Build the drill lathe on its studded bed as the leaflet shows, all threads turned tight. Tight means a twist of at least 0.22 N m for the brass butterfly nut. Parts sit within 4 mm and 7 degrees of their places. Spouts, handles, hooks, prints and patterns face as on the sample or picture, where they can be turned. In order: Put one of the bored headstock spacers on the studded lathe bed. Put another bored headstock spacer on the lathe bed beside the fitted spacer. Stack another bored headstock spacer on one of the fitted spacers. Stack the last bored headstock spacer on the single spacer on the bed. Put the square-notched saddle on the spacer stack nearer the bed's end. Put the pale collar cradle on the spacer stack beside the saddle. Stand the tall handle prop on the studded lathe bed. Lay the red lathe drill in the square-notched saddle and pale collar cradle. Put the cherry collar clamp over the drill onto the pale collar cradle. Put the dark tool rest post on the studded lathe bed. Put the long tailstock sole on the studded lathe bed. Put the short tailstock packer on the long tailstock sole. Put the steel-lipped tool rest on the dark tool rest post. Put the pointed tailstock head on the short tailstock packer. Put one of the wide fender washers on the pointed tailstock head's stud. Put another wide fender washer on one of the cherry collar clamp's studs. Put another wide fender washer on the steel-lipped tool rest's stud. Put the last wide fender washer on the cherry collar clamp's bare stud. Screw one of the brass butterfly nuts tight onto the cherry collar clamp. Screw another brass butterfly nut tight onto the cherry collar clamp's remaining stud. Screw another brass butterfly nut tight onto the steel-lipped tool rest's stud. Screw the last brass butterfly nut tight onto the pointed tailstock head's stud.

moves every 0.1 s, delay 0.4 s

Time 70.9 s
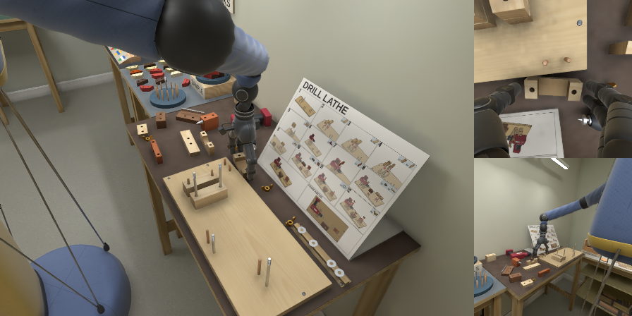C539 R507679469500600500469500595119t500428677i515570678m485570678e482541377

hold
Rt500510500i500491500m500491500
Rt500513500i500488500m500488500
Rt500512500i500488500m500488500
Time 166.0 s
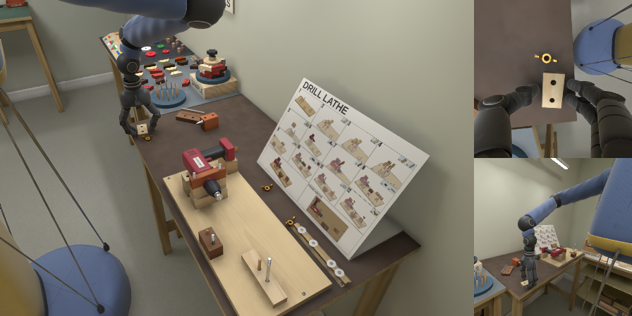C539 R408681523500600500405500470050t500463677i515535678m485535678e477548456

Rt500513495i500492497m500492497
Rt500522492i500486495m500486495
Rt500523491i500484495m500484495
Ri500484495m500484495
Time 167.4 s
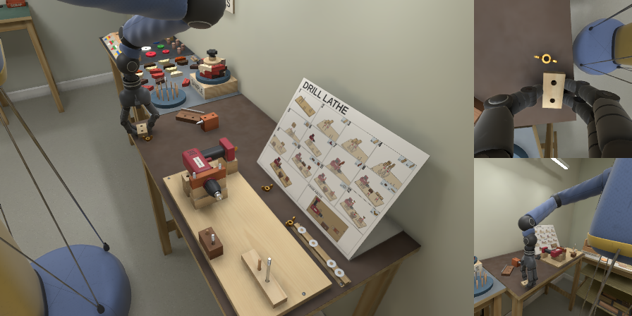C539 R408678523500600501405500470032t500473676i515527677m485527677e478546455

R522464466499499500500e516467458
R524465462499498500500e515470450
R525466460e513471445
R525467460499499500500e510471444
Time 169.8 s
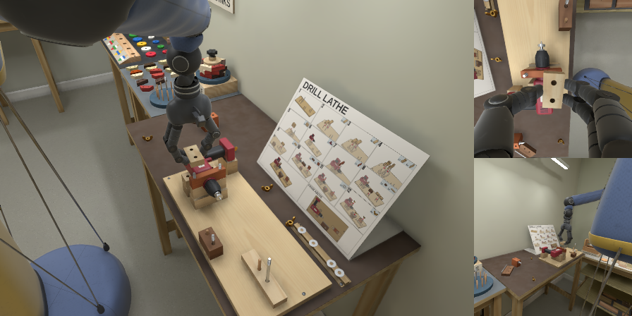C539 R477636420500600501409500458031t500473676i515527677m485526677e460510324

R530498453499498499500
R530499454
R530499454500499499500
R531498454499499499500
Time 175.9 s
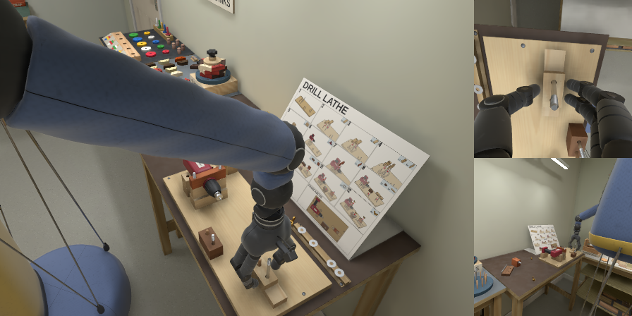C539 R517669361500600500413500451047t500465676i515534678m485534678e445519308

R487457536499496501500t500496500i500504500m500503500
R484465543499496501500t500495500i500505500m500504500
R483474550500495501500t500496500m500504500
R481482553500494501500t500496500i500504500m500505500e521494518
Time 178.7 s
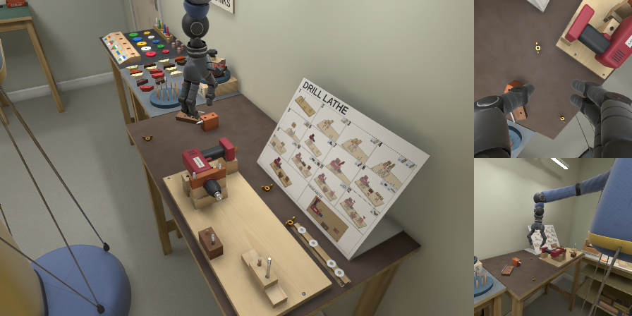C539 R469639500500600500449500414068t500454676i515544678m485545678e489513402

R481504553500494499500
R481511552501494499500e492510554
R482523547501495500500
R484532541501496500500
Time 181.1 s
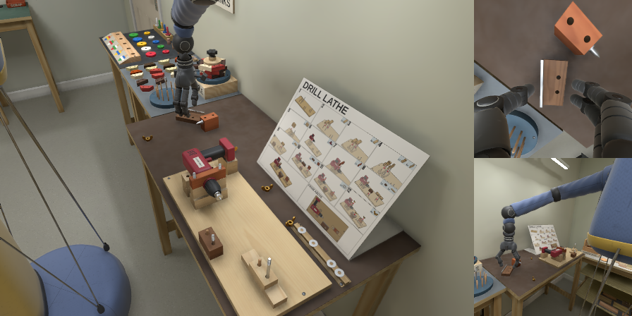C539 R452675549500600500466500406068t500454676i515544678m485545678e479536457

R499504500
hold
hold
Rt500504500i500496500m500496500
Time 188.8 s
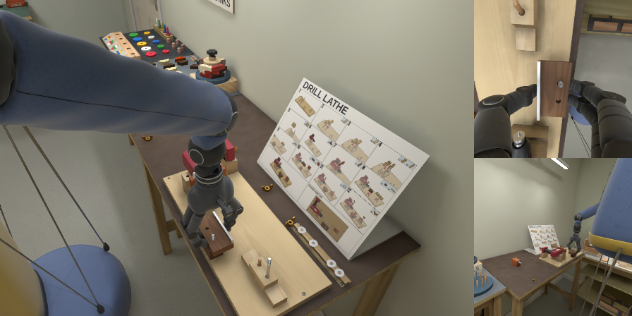C539 R487667386502600500412502452049t500464676i515536677m485536677e443519307

Rt500499500i500501500m500501500
Rt500498500i500502500m500502500
Rt500497500i500503500m500503500
Rt500496500i500504500m500504500
Rt500494500i500505500m500505500
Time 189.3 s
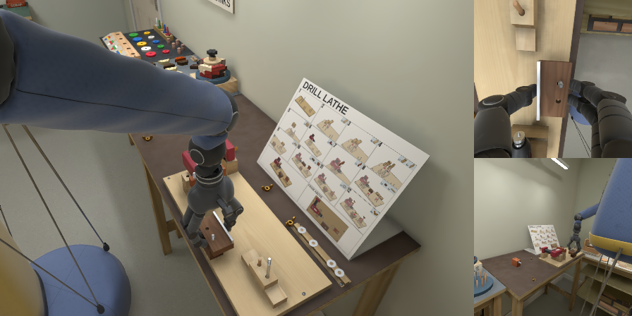C539 R487667386502600500412501452052t500463676i515537678m485537677e444519307

R498498501t500496500
Rm500502501
hold
hold
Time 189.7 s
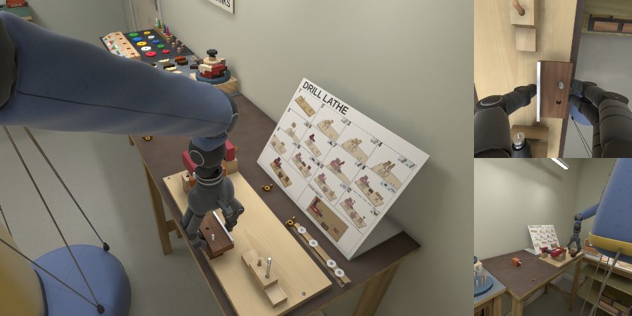C539 R487668386502600500412502452061t500458676i515541677m485541677e443519307

Rt500499500
Ri500500501
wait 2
R498492500
R498484500
R499469502t500504500i500497499m500497499
R499457505500501500500t500503501i500496500m500496500
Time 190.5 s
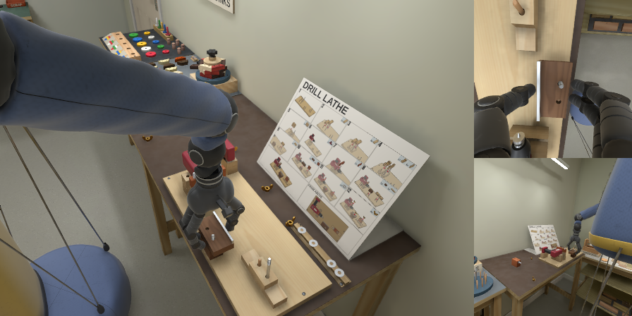C539 R487668386502600500412502452064t500456676i515543678m485543678e443519307

R497452516500504500500t500504500
R496454528500508501500t500511498i500491499m500491499
R495462541499512501500t500502500i500499500m500499500
R495471549499514501500t500509499i500493499m500493499
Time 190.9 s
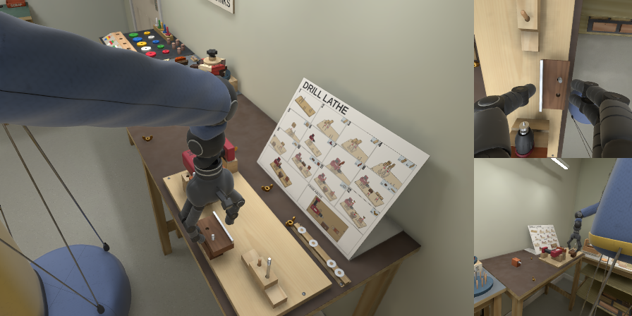C539 R487657386502600500412502452060t500458676i515541678m485541678e439518303

R494482555500516501500t500498501i500500501m500500501e537492535
R494490557500517501500e539491541
R494495558500517500500e539494544
R492498557500516500500i500501500m500501500e537499546
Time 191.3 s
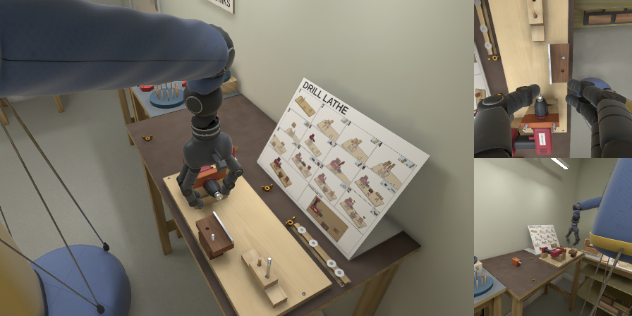C539 R485640404502600500405502469047t500466676i515535678m485535677e446516309

R492498557500516500500e533500548
R493498557501517500500e531499548
R494498557501517500500
R494498557501517500500
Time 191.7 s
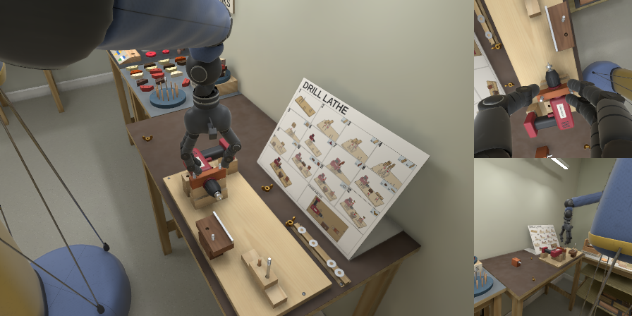C539 R483639428502600499400502493050t500463676i515536678m485535678e462513328

R493499557500517500500
R493498556500517500500e522503552
R493498557501516500500e519500551
R493498557501516500500
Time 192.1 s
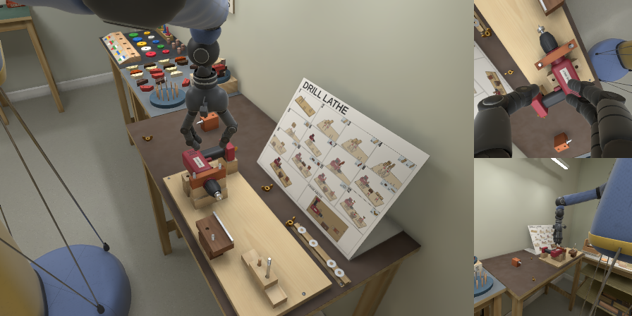C539 R481639452501600500402501518050t500463676i515536678m485536678e476513350

R493498557501517500500
R494499557500517500500
R494499557500517500500
R493498557501516500500e507505553
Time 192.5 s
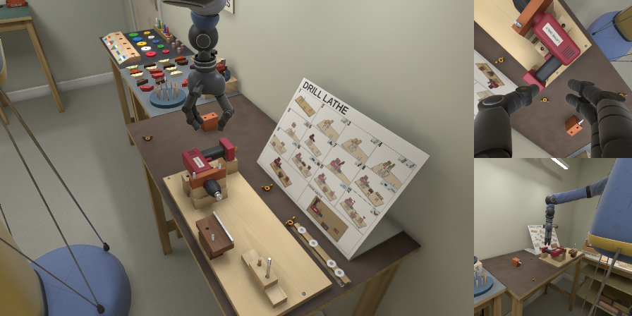C539 R479639476501600500409501541050t500463676i515536678m485536678e484513374

R493498557501516499500
R493499556501516499500e503490557
R493503555500517500500e500490559
R495506554500516500500
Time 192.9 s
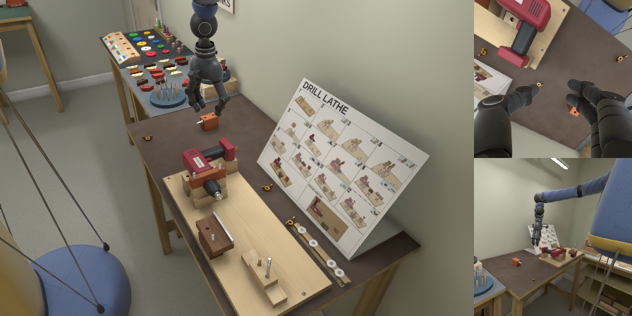C539 R477639497500600500420500560050t500463676i515536678m485536678e489516397

R494521547501514500500
R495533538501511499500
R496541524501507499500
R498539514501504499500e495528518
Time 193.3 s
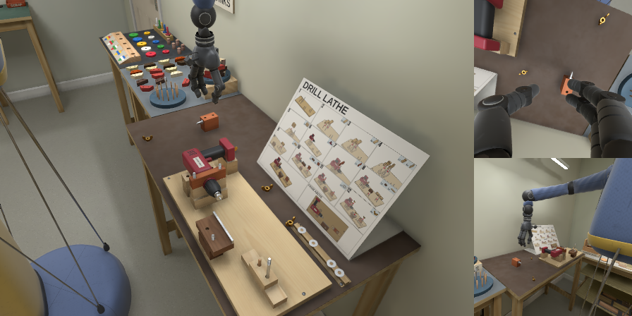C539 R475640520500600499436501577050t500463676i515536678m485536678e489514422

R499533505e497520507
R498525500
R498515500
R498507500
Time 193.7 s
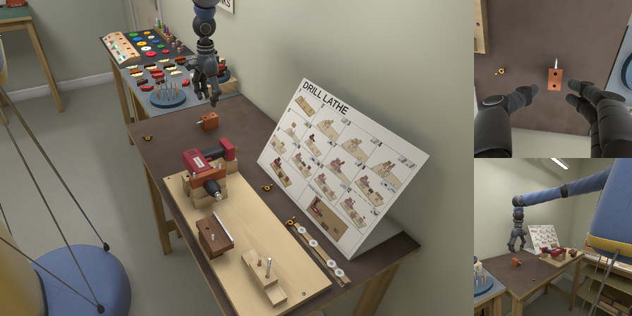C539 R474656532500600499446500584050t500463676i515536678m485536678e486526435

R499503500
hold
hold
hold
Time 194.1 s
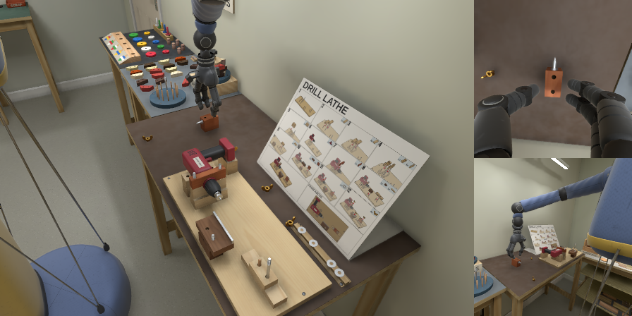C539 R474664533500600500446500584050t500463676i515536678m485536678e486530436

R498502501
R498506501
R498514500
R499519500
R498520500
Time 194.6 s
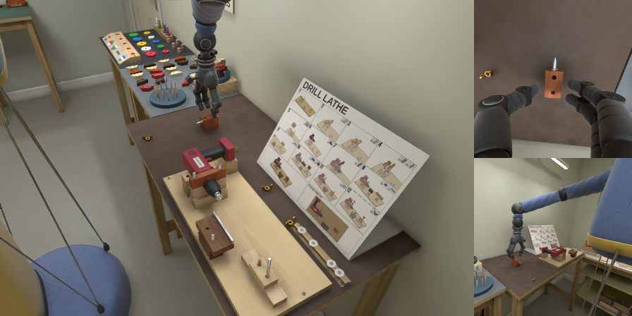C539 R474664532501600500446500584050t500463676i515536678m485536678e486531436

R498516500
R499509500
R498504500
hold
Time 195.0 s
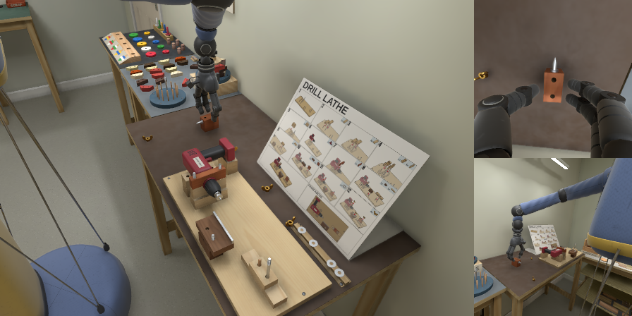C539 R474672533500600500446500584050t500463676i515536678m485536678e485536438

hold
R499499500t500504500i500495500m500496500
Rt500511500i500488500m500488500
Rt500511500i500488500m500488500
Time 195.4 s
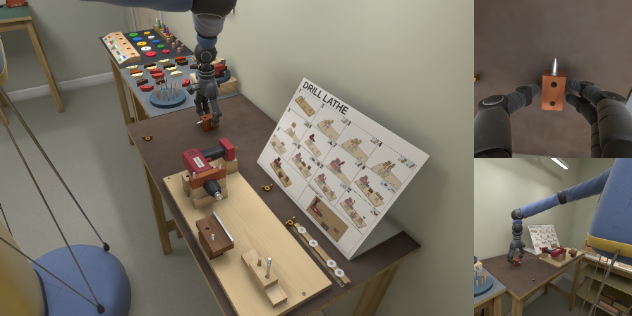C539 R473675533501600500446500584050t500463676i515536678m485536678e484538438

Rt500501500i500499500m500499500
Rt500506498i500495498m500496498
Rt500515495i500489496m500490496
Rt500523491i500482494m500482494
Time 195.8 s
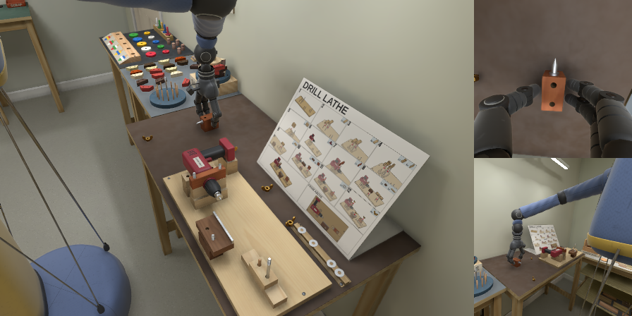C539 R474675533501600500446500584038t500469676i515530678m485530678e484538438

Rt500521492
Rt500521492i500481494m500482495
hold
hold
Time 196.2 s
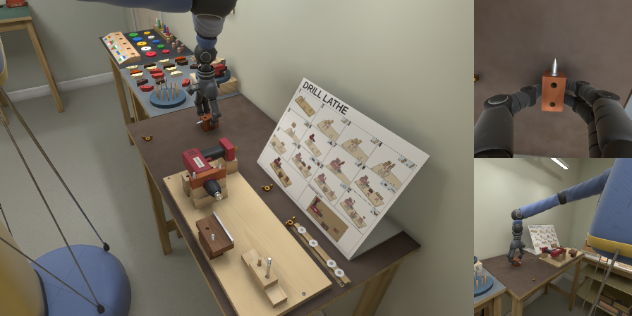C539 R474675533501600500446500584032t500473676i515527678m485527677e484538438

R499494500i500482494
R499487500e501493500
R499476499500501500500e503485496
R500466496e505479490
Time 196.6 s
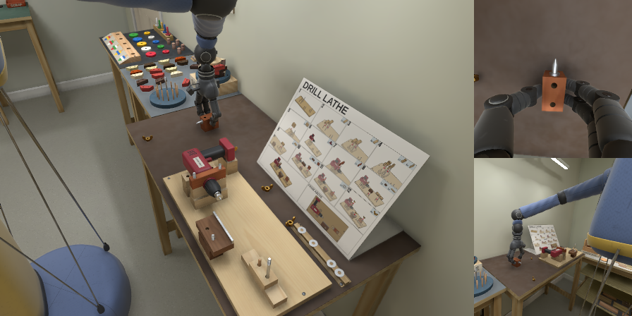C539 R474675533501600500446500584031t500473676i515527678m485527678e484538438

R503461485500504500500e506480480
R505460473500507500500e507479469
R508462463500510501500e507480459
R509465457500512501500e506481452
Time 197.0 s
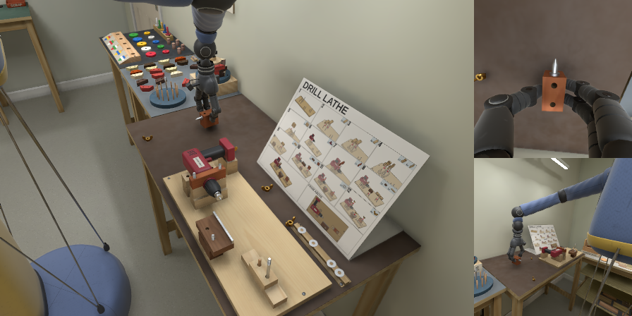C539 R474665531501600501447500585031t500473676i515527678m485527678e486532436

R511465454499513500500
R511466454499513500500
R510466454499513501500
R510468454499513501500
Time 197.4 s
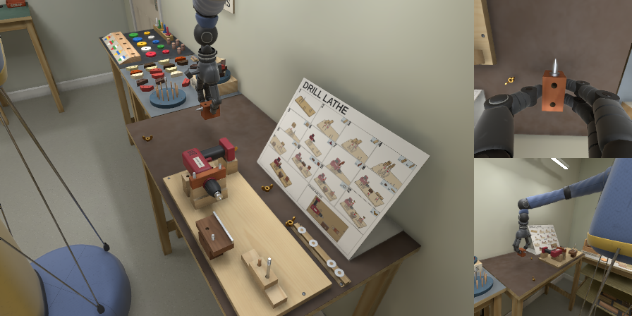C539 R477651518501600501458499591031t500473676i515527678m485527678e489522418

R511470452499514500500e495474452
R511475450499514500500e493470453
R512480448499514500500e490479450
R512488446500515501500e487493445
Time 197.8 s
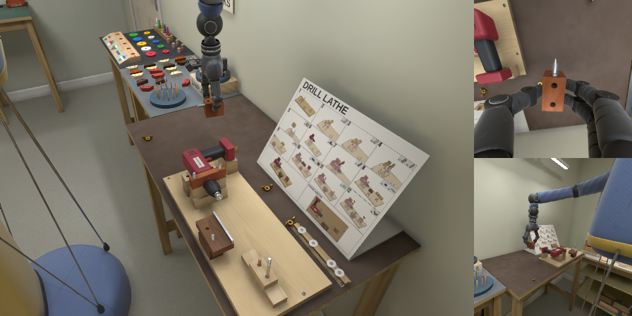C539 R482638498500600501476499597031t500473676i515527678m485527678e488516397

R512494445500515501500e485500446
R514496445499515500500
R513500445499515500500
R512499446500516500500
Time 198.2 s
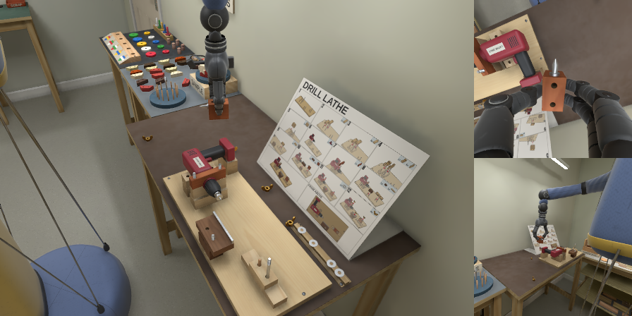C539 R488630473500600501500499600031t500473676i515527678m485527678e484507375

R512498446500516500500e477503451
R512498445499515500500e476503453
R513497445499515500500e475504456
R512498445499515500500e474503457
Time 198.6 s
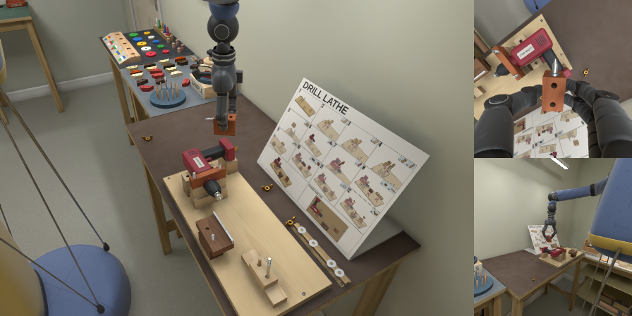C539 R494630453500600501519499598031t500473676i515527678m485527678e476508352

R513498446499515499500
R512500446499515499500
R512499446500515500500
R513498445500515500500
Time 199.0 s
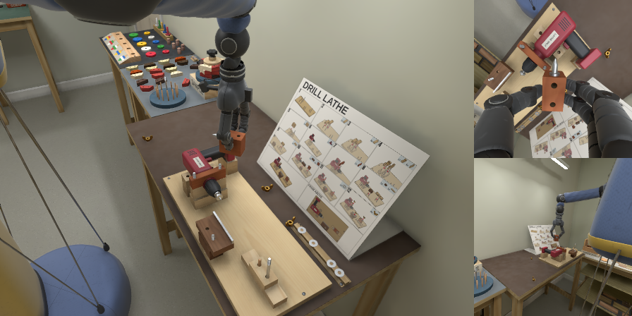C539 R500630429500600501540499592031t500473676i515527678m485527678e466509333

R513498445499515500500
R512498445499516500500
R512498446499516500500
R513498446499515499500
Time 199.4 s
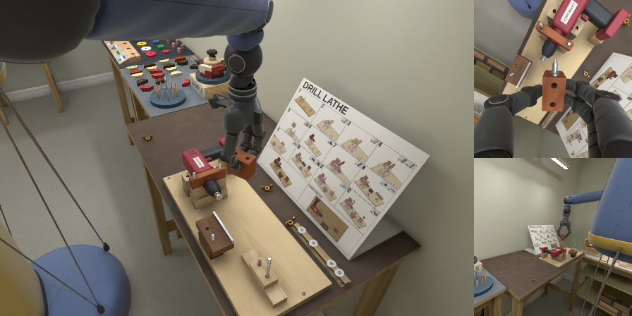C539 R506630406500600501559499581031t500473676i515527678m485527678e454511317

R513499447499515499500
R511502449500514499500
R510507456500512500500
R508511465499510500500
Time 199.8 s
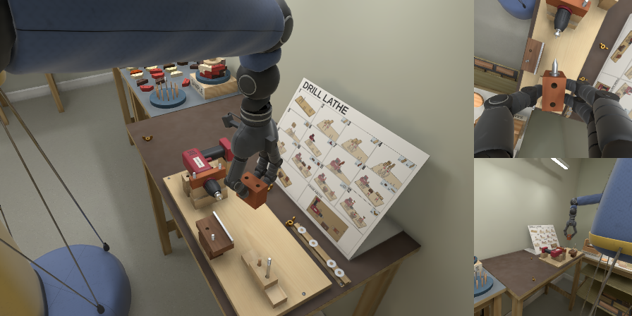C539 R512630383500600500576500565031t500473675i515527678m485527678e442514306

R505514478499506499500
R501514489499503499500
R499512496
R499509500
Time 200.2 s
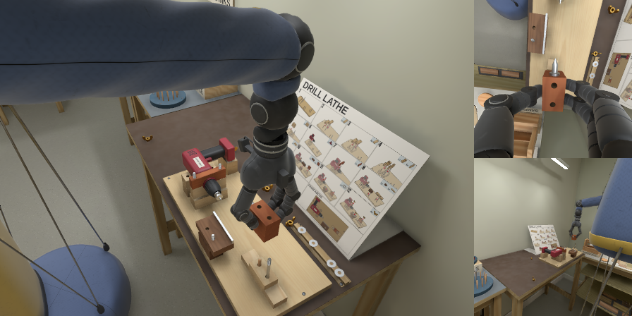C539 R516633364499600501586500551031t500473675i515527678m485527678e436515300

R498506501
R498502501
hold
hold
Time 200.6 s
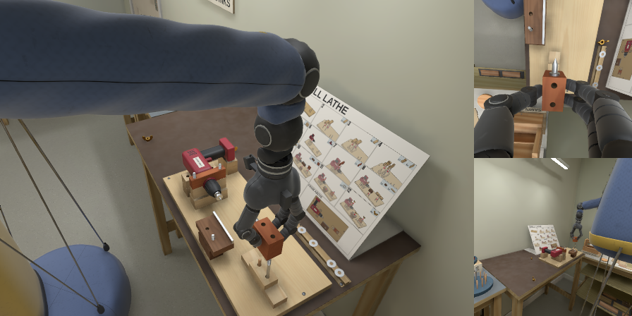C539 R517639361500600500588500548031t500473675i515527678m485527678e436516300

R499498500
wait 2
R498498501
hold
R498500501
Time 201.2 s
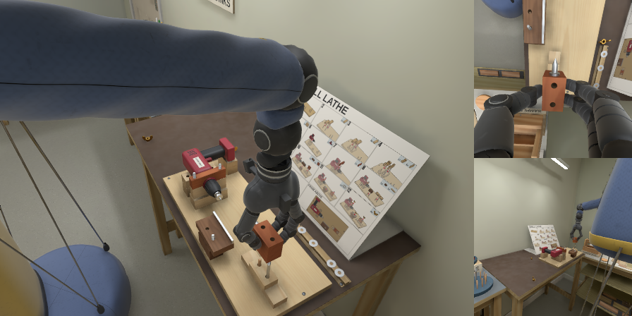C539 R517640361500600500588500548031t500473675i515527678m485527678e436516300

R498501500501501499500
R497503500
R496504500500500498500
R497506501
R498507501
R498509501
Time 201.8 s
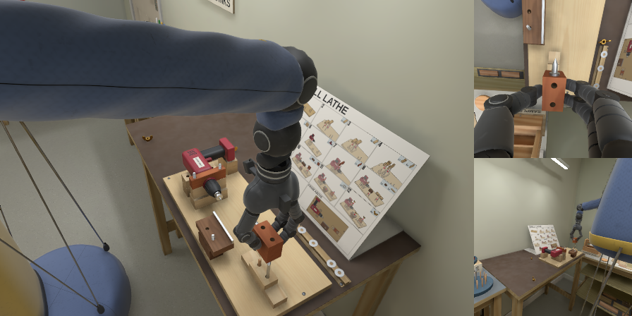C539 R517642361501600500588499548031t500473675i515527678m485527678e435516300

R499512501
R499517500
R498522500
R498524500
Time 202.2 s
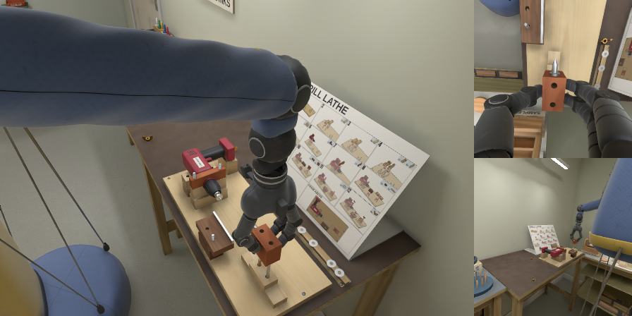C539 R517645361502600500588498548031t500473675i515527678m485527678e436516300

R498523501
R498518501e510502507
R498513500e509500507
R499505501t500520493m500482494
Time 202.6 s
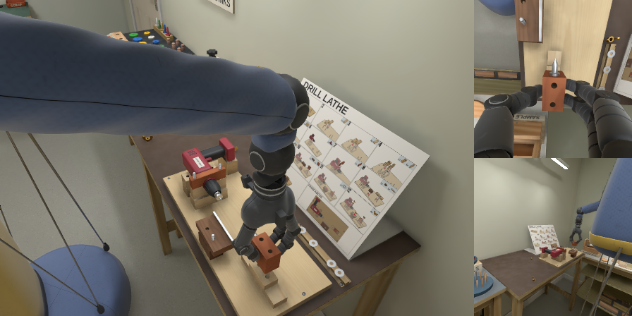C539 R517655361502600500588498548031t500473675i515527678m485527678e438518302

hold
R498500500
hold
hold
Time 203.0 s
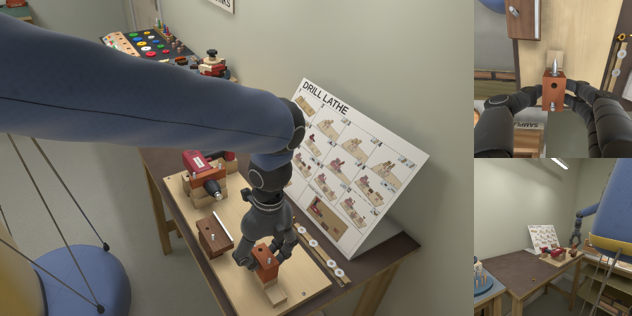C539 R517661361502600500588498548031t500473675i515527678m485527678e441518304

Rt500510497i500491497m500491497
Rt500501500i500499500m500499500
Rt500498500i500501500m500501500
Rt500497500i500503500m500503500
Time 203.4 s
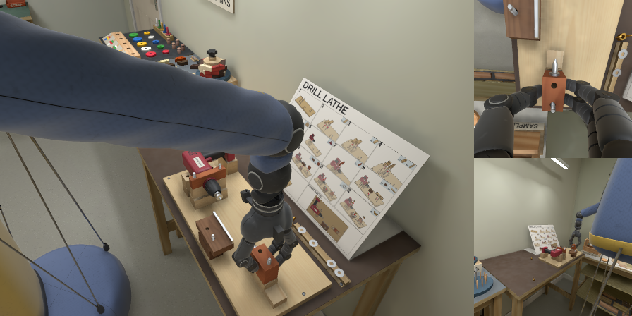C539 R517661361502600500588498548033t500472676i515527678m485527678e441518304

Rt500497500i500504500m500504500
Rt500496500i500505500m500505500
Rt500496500
R498497501
hold
Rt500499501
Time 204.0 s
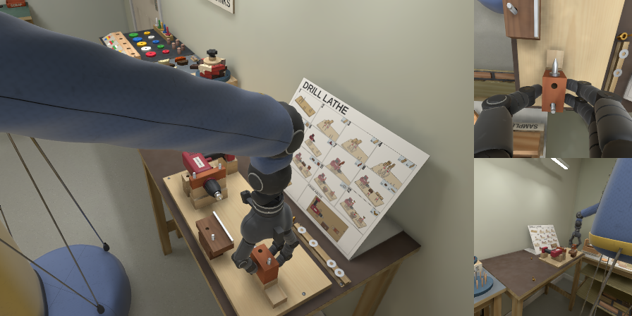C539 R517662361502600500588498548040t500469676i515531678m485531678e441518304

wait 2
R499494501
R499488501
R498480500
R498476500
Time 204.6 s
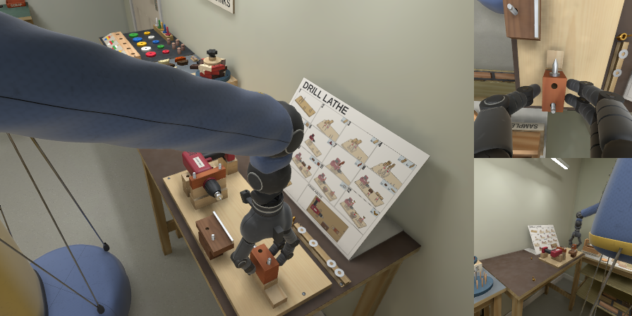C539 R517662361502600500588498548046t500465677i515534678m485534678e441518304

R498481500
R499490500
R499496501
hold
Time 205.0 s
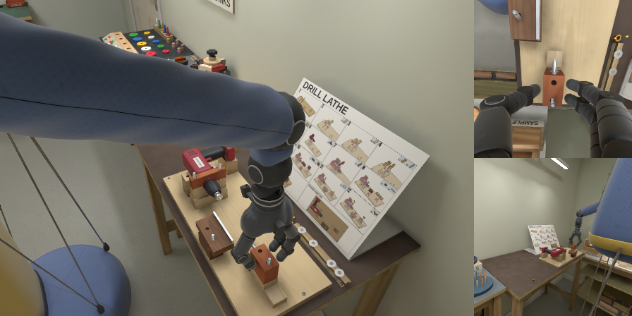C539 R517655361503600500588498548046t500465677i515534678m485534678e438517302

hold
hold
Rt500499500
Rt500491503i500508503m500508503
